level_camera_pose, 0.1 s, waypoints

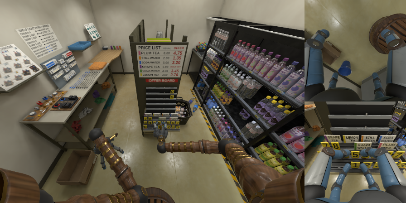R 75 876 582, 0 37 93, 71 65 -26, 52, tips 0 -36 179, 36 0 179, 0 36 179, -36 0 179. L -356 874 325, 0 100 0, 100 0 0, 195, tips 0 110 179, 110 0 179, 0 -110 179, -110 0 179. Base. Head 0 43. Camera 973, 0 68 73, 100 0 0
R519719396500537593571565474052t500500500i500500500m500500500r500500500 L411719331500600500600500500195t500500500i500500500m500500500r500500500 B500500500 E500500

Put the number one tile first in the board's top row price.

R519721399500537593571565474052t500501500r499500500 L411718331500600500600500500195
